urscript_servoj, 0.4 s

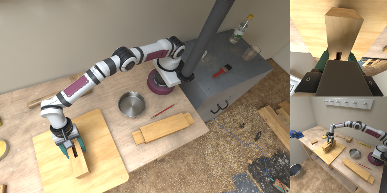R joints -13 67 42 0 81 72, 546 218 92, -1 37 -93, -100 0 1, 50. Camera 454 442 826, -33 -41 -85, -88 45 13
servoj([-0.2303, 1.1704, 0.7272, -0.0055, 1.4099, 1.2566])
rq_move(96)

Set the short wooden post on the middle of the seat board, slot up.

servoj([-0.2351, 1.2020, 0.6971, 0.0086, 1.3931, 1.2787])
rq_move(128)
